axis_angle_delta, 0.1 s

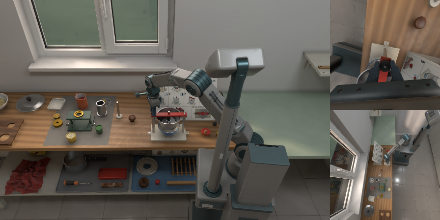R 381 487 181, -1 1 -100, 91 41 0, 26. Base. Camera -811 312 1272, 74 7 -67, 10 -99 1

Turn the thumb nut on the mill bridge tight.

position: 0.1 0.1 0.0; rotation: -0.02 0.00 -1.00 31.3; gripper: 0.0
base: 0.0 0.0 0.0
